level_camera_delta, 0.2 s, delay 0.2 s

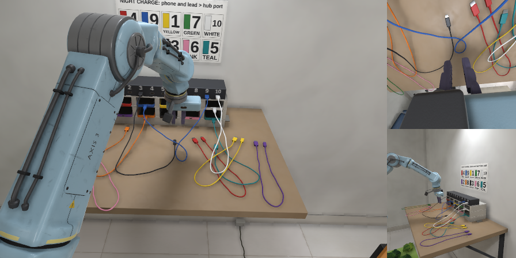R -34 464 731, -1 99 16, 100 0 4, 19. Camera 609, 3 56 83, 100 -5 0

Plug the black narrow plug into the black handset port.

R507503493498500500500
